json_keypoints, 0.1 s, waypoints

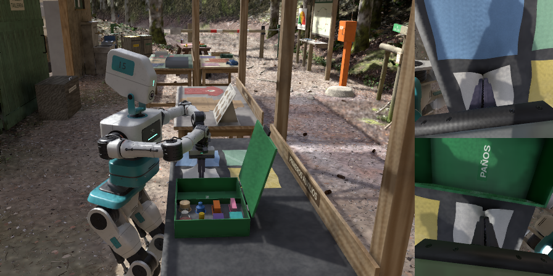R 378 86 59, -4 8 -100, -92 -39 0, 2. L 299 276 60, 5 -11 -99, 92 39 0, 2. Base. Camera 979 -1626 903, -30 90 -33, 95 32 1
{"right": {"points": [382.6, 75.8, 178.2, 388.3, 90.1, 58.6, 367.9, 81.5, 58.7]}, "left": {"points": [292.9, 289.7, 179.1, 309.3, 280.4, 60.1, 288.8, 271.8, 60.0]}, "base": [0.0, 0.0, 0.000]}

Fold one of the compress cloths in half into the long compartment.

{"right": {"points": [387.6, 75.1, 214.9, 392.6, 88.0, 95.3, 374.2, 80.1, 95.4]}, "left": {"points": [298.1, 287.3, 216.0, 312.5, 277.8, 96.8, 294.1, 270.0, 96.9]}}
